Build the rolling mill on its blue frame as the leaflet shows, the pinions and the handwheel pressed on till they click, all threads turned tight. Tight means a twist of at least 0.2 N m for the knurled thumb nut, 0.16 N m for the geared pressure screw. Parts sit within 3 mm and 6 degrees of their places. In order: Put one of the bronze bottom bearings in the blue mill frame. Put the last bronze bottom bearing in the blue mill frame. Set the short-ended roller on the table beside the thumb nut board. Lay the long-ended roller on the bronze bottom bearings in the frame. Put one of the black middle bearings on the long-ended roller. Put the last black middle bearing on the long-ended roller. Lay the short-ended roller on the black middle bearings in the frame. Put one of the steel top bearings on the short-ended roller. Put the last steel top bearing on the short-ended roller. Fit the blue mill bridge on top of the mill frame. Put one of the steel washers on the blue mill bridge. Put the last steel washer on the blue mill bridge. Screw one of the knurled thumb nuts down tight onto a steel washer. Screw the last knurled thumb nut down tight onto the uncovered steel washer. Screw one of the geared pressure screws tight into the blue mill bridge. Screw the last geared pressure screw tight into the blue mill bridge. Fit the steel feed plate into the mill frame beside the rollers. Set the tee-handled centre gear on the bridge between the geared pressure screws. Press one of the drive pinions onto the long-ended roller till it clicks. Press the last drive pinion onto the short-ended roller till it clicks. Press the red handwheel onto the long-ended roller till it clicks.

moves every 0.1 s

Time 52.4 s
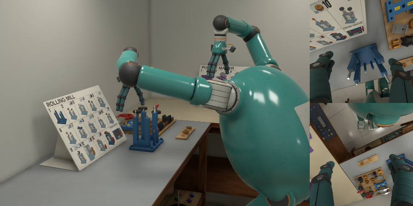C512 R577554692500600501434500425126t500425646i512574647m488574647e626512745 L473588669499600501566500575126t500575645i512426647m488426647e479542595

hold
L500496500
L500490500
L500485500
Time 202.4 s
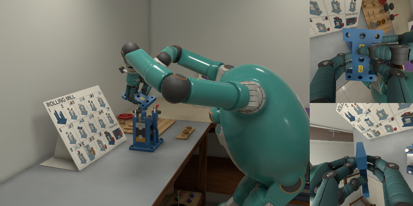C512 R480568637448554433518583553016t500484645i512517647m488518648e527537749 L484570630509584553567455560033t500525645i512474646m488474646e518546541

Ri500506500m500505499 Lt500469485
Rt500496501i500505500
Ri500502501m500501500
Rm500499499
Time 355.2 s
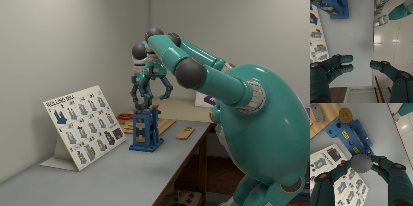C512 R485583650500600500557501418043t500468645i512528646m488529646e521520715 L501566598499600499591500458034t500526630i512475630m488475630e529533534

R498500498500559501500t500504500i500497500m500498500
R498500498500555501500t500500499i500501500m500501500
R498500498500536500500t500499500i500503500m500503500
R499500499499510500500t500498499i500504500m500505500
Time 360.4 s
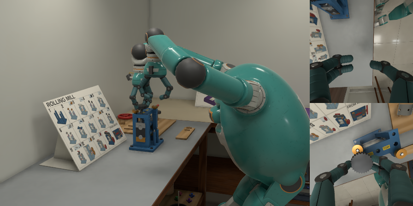C512 R485584650500600500571500571043t500470645i512529646m488530646e516530717 L501566598499600499591500458034t500526630i512475630m488475630e529533533

R499500498500560501500
R499500498500560501500t500509498i500489498m500490498
R499500498500561501500t500503499i500496499m500497499
R499500498500556500500t500499500i500501500m500501500
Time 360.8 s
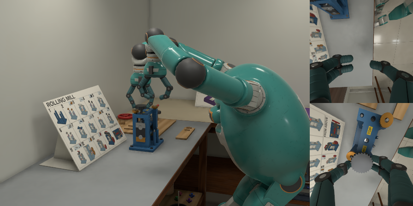C512 R485584650499600500599501489044t500469645i512530647m488530646e518526716 L501566598499600499591500458034t500526630i512475630m488475630e529533534

R499500498500535500500t500498500i500502500m500502500e504491497
R499500498500510500500t500497500i500503500m500503500
R500500499500483500500
R500500500500462500500
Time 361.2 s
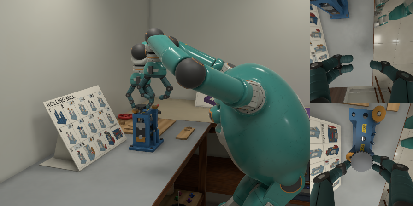C512 R484584650500600500599501490050t500466645i512533647m488533646e519524715 L501566598499600499591500458034t500526630i512475630m488475630e529533533

R500500501499453500500
R500500500499451500500
R500500500500450500500
R500500500500450500500t500504500m500496500
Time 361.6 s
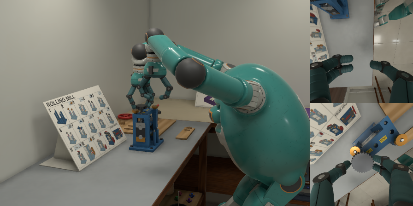C512 R484584650499600500580501560051t500466645i512534647m488533646e517529717 L501566598499600499591500458034t500526630i512475630m488475630e529533533

R500500500500451499500e498506501
R500500500500454500500t500504500m500500501
R500500499500471500500i500497500m500498500
Rt500511497i500489498m500490498
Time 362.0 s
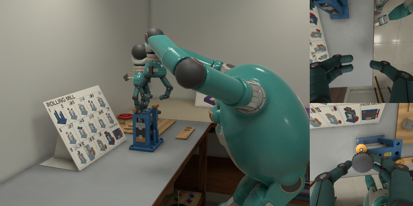C512 R485584650499600500538500592047t500469645i512533647m488533647e516531717 L501566598499600499591500458034t500526630i512475630m488475630e529533534

Rt500521494i500482496m500482496
Rt500524491i500479494m500479494
R499500500500504500500t500522492i500480495
R499500500500524500500t500525491i500477494m500477494
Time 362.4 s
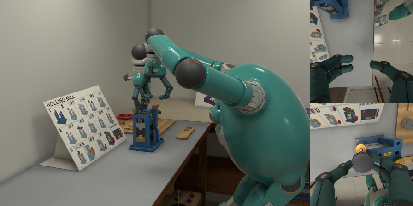C512 R484584650500600500545500589042t500472644i512531646m488531646e516531717 L501566598499600499591500458034t500526630i512475630m488475630e529533534

R500501500500543501500
R500501500500537501500
R500501500500521500500
R500501500500513500500
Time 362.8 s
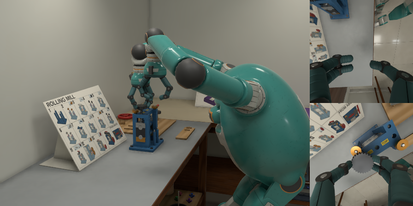C512 R484584650499600500580501560042t500472644i512531646m488531646e516529717 L501566598499600499591500458034t500526630i512475630m488475630e529533534

R500501500500512500500
R500501500500512500500
R500501499500511500500
R501501499500511500500
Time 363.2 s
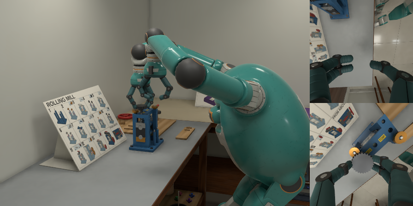C512 R484584650499600500589501546042t500472644i512531646m488531646e517529717 L501566598499600499591500458034t500526630i512475630m488475630e529533534

R501501499500512500500e502495499
R501501499500512500500
R501500499500512500500
R501501499500511500500
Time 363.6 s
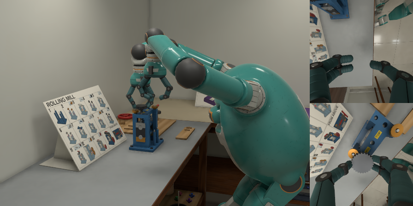C512 R484584650500600500596500528042t500472645i512531646m488530646e517527717 L501566598499600499591500458034t500526630i512475630m488475630e529533534

R501501499500511500500
R501501499500509500500
R501501499500506500500
R501501499500504500500
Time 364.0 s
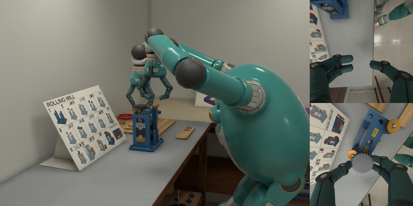C512 R484584650499600500599501517042t500472645i512531646m488530646e518526717 L501566598499600499591500458034t500526630i512475630m488475630e529533534

R501501499500504500500
R501501499500504500500
R500500500500499500500
R500500500500498500500
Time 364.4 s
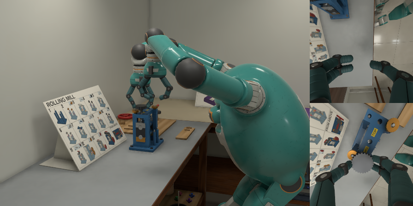C512 R484584650499600500599501516042t500472645i512531646m488530646e518526717 L501566598499600499591500458034t500526630i512475630m488475630e529533534

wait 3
Rt500521493i500482496m500482496
Rt500508498i500493499m500493499
Rt500499500i500501500m500501500
Rt500498500i500502500m500502500
Rt500497500i500503500m500503500
Rt500497500i500503500m500503500
hold
R500498500t500495500i500504500m500504500
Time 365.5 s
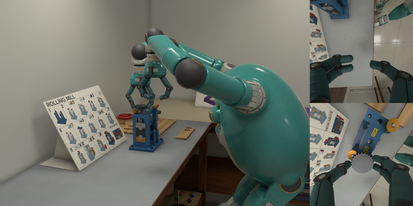C512 R484584650499600500599501515050t500467645i512535646m488534647e518526717 L501566598499600499591500458034t500526630i512475630m488475630e529533534

R500490500t500494500i500504500m500505500
R500482502500501500500t500494500
R500481515500505500500t500496501
R499486530500509500500
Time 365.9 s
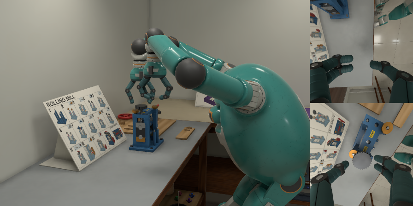C512 R484578653499600500599501512060t500461645i512538646m488538647e519524718 L501566598499600499591500458034t500526630i512475630m488475630e529533534

R499498543500510500500i500501500
R500509549500510500500
R499514551500510500500
R499513552500509500500
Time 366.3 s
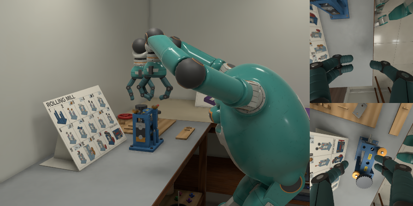C512 R484580673499600500600501497062t500460646i512539646m488539647e524525736 L501566598499600499591500458034t500526630i512475630m488475630e529533533

R500513552500509500500e519506537
R499514551500510500500e521506535
R499514551500510500500e520509532
R499514551501509500500e521509530
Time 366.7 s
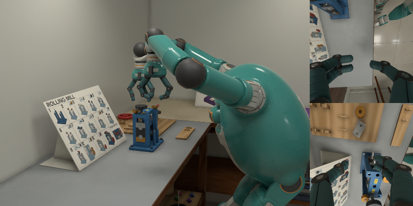C512 R483586696499600499598501482062t500460646i512539646m488539647e533529752 L501566598499600499591500458034t500526630i512475630m488475630e529533533

R500513551501509500500e522508527
R500513552500510500500e522509525
R499514552500510500500e522510523
R499513551500509500500e521509520
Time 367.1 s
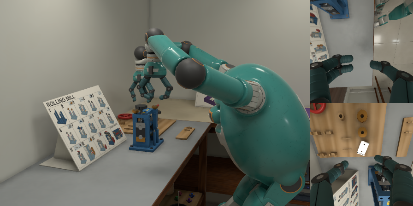C512 R483592719499600500595501468062t500460646i512539646m488539647e543533763 L501566598499600499591500458034t500526630i512475630m488475630e529533534

R499514550500509500500e519508517
R499514551500510500500
R499514551500510500500
R500514551500509500500
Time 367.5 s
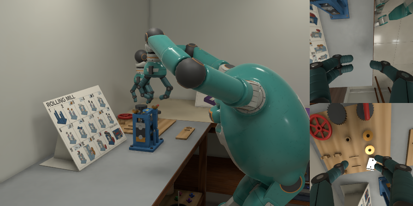C512 R482598742499600499589501454062t500460646i512539646m488539647e551537771 L501566598499600499591500458034t500526630i512475630m488475630e529533533

R499513551500509500500
R499513551501510500500
R499513548501509500500
R499512543500508500500
